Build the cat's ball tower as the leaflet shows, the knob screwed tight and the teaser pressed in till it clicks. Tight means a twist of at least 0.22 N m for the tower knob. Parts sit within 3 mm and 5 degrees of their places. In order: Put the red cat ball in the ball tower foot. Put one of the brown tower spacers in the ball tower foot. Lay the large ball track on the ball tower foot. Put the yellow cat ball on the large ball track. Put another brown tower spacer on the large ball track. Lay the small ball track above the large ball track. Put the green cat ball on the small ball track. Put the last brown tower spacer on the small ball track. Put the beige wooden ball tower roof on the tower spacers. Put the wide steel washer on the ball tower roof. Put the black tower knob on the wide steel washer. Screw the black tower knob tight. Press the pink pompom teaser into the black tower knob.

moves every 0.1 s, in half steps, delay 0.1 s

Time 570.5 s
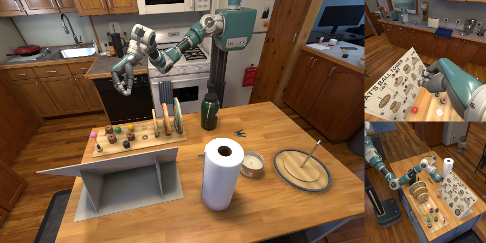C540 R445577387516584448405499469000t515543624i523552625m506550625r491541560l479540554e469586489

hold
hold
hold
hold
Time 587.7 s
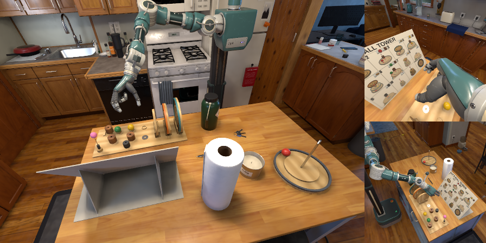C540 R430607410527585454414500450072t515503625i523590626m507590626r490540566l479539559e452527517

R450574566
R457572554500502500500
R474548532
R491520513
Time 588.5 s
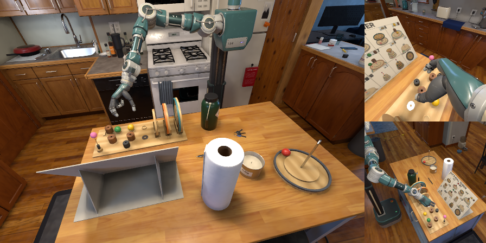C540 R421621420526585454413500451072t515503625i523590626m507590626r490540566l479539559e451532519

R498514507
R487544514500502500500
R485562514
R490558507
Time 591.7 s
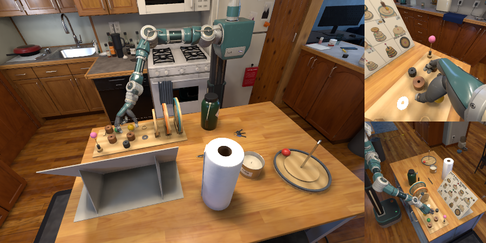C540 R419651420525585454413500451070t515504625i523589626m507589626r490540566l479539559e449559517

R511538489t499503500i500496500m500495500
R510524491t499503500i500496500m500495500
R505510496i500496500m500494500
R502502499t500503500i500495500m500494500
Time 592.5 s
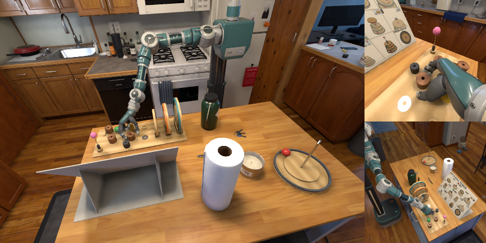C540 R420659417524585453412499452052t515510625i523578626m506575626r490540566l479539559e450565512

Rt500504500i500494500m500494500
Rt500505500i500494500m500494500
Rt500505500i500494500m500494500
Rt500505500i500494500m500494500
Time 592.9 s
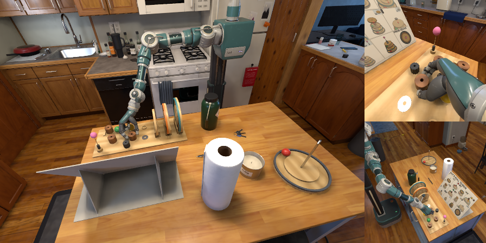C540 R420659417524585453412499452040t515515625i523571626m506568626r490540566l479539559e450565512

Rt500501500i500494500m500499499
Rt500506499i500498499m500496498
Rt501515497i500495498m500493496r500500498l500500498
Rt502523495i499492497m499490496r500500497
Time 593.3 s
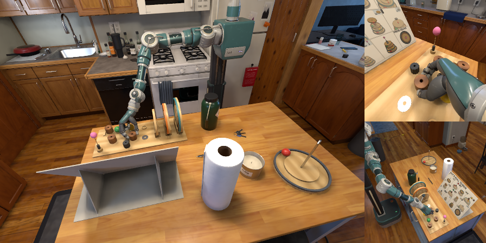C540 R420659417524585453412499452037t515515625i524567626m506566626r490540566l479539559e450565512

Rt502524495i499489497m499489496l501500497
Rt502524495i498488497m499488496r500500497
Rr500500497l501501498
Rl501501498
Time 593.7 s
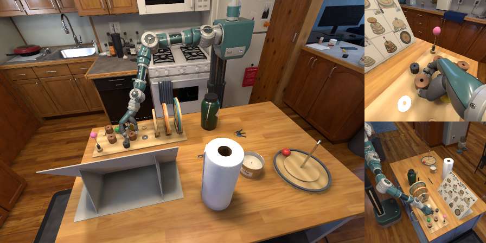C540 R420659417524585454412499452034t515517624i524567625m506565626r490540562l479540556e450565512

Rr500500497l500500498
Rl500500498
hold
Rr500501497l500501498
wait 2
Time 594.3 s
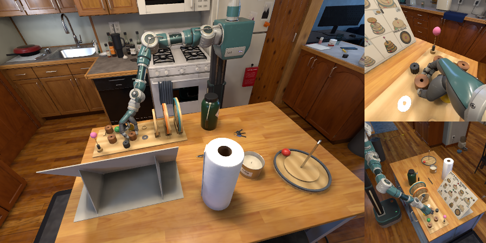C540 R420659417524585453412499452034t515517624i523567625m506565626r490540559l479540553e450565512

R504482501r499501499l500501499
R508466498
R517450495500498500500
R533442491r500502499l500500499
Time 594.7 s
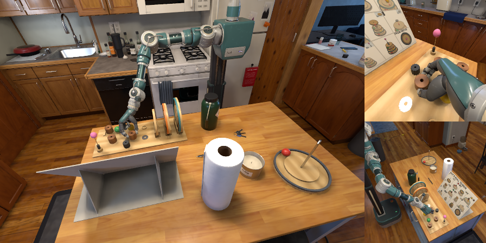C540 R421656417524585454412499452034t515517624i523567625m506565626r490542557l478542552e450564514

R551434483500496500500
R566432475500494500500
R577430470500492500500
R583430470500492500500
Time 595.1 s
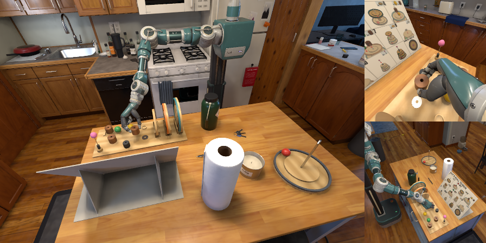C540 R429644413525585454413499450034t515517624i523567625m506565626r490543556l478542551e449559518

R587430469500492500500
R589430469500490500500
R591432468500490500500
R591434468499490498500
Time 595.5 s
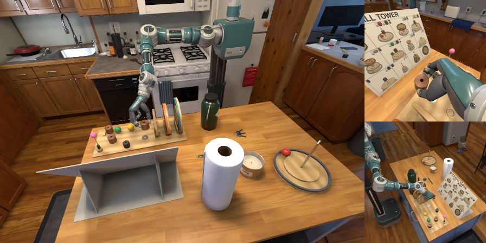C540 R446630406528585456416499445034t515517624i523567625m506565626r490543556l478542551e449557519

R591436468499490498500
R591438468500490500500
R595440469498492501500
R595444469498492501500
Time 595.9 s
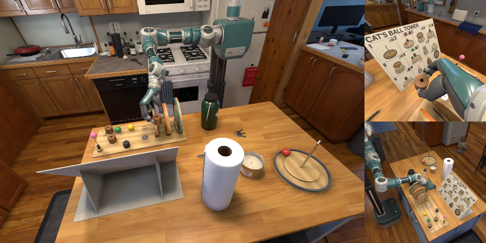C540 R465617399531585458420499440034t515517624i523567625m506565626r490543556l478542551e450560515

R596446471500490500500
R598448470499490498500
R600452472499490498500
R602454471500490500500
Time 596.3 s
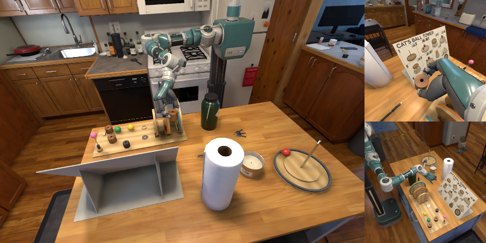C540 R484606392534585460424499435034t515517624i523567625m506565626r490543556l478542551e452565505

R602456471500490500500
R602456471498492499500e539518425
R602458471498492499500t501523495e540510428
R605460473500490500500e549512424
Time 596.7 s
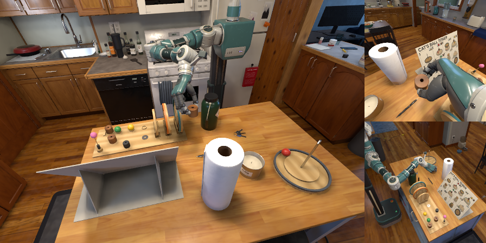C540 R505597386537585462429500430034t515517624i523567625m506565626r490543556l478542551e459571490

R605460473500490500500e552512427
R605460473499490498500
R602458471499492498500
R603458473500492500500
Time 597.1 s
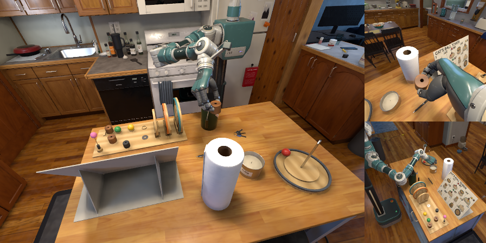C540 R526589380540585464433500425034t514517624i523567625m506565626r490543556l478542551e469573475

R605460473498490501500
R607464474498490499500
R608468476499492498500e578486445
R608474476500492500500e583482448
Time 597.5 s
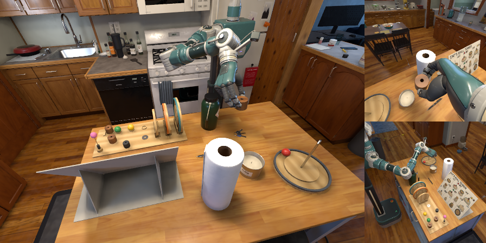C540 R548581373542584467438500421034t514517624i523567625m506565626r490543556l478542551e484572461

R611484479500492500500e581488456
R611494481498492499500e584490460
R612504485498492499500
R611516488500492500500
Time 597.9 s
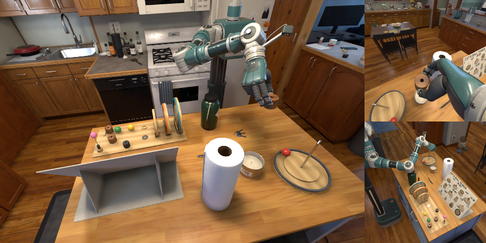C540 R570577368544584469443500418034t514517624i523567625m506565626r490543556l478542551e501569452

R611526490499494498500
R610536492498494499500
R605546496500494500500e580512488
R601550499500494500500e579514492
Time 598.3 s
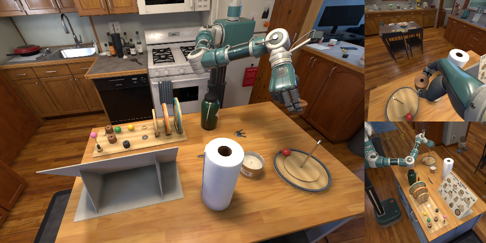C540 R593582366546584471447500415034t514517624i523567625m506565626r490543556l478542551e519571447

R598552500499494498500e579514494
R594558501499494498500e577518499
R584558501498494501500
R573558502498496501500
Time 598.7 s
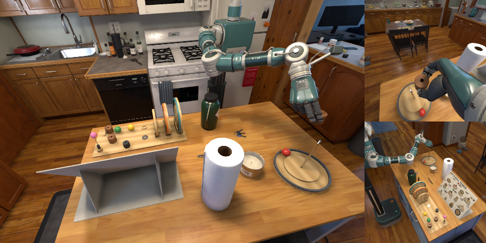C540 R613593365547584474451500413034t514517624i523567625m506565626r490543556l478542551e534573446

R555556503
R538552504499498498500
R519542503
R509534502
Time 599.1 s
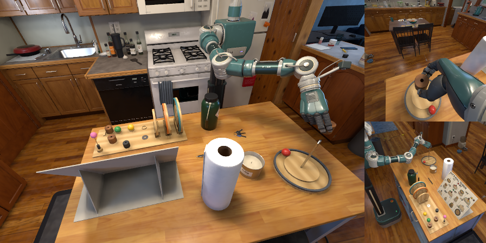C540 R625605365548584474453500412034t514517624i523567625m506565626r490543556l478542551e545578448

R505518503
hold
R501500504
hold
